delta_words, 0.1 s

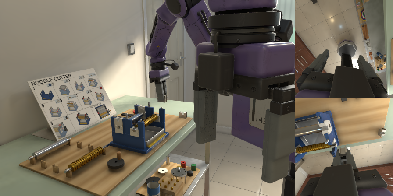R 55 279 1053, 10 99 -5, 51 -1 86, 19. L 99 138 268, 0 100 0, -46 0 89, 94. Base. Camera 456, -1 26 97, 100 4 0

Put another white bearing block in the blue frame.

R left 27 near 31 tipaway 0 close 19 L left 1 B500500500
